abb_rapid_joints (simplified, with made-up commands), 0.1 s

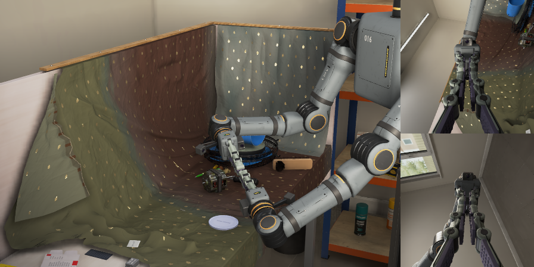R joints 15 9 79 84 -88 -166, 519 -56 281, 7 97 -24, -19 -23 -96, 6. L joints 33 0 30 101 -99 164, 522 -9 269, -6 -97 25, -19 -23 -95, 6. Torso joints 851. Camera 1111 1415 906, -29 -90 -31, -95 31 -1
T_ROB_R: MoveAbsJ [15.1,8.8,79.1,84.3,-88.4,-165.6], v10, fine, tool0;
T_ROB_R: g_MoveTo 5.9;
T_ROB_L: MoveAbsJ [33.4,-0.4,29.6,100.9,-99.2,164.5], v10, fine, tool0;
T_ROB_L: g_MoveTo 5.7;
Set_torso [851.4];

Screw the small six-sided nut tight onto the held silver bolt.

T_ROB_R: MoveAbsJ [15.0,8.9,79.2,84.3,-88.2,-154.1], v10, fine, tool0;
T_ROB_R: g_MoveTo 0.3;
T_ROB_L: MoveAbsJ [34.4,-0.4,27.9,100.8,-99.6,152.6], v80, fine, tool0;
T_ROB_L: g_MoveTo 0.0;
